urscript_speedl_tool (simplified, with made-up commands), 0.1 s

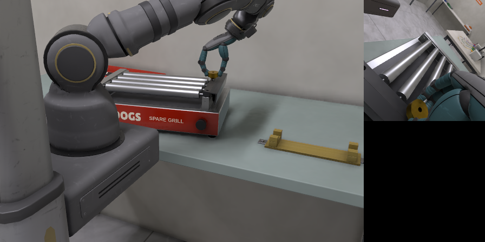R 91 247 1011, 0 100 1, -97 -1 23, 22, tips 13 22 104, 18 57 105, 3 56 105. Base. Camera 398, 0 36 93, 100 -1 0

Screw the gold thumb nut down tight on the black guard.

speedl(in_tool([-0.001, 0.003, 0.007, 0.00, 0.00, 0.53]), a=5)
rq_move(232)
set_thumb([0.000, 0.000, 0.000])
set_index([0.000, 0.000, 0.000])
set_middle([0.000, 0.000, 0.000])
set_base([0.000, 0.000, 0.00])
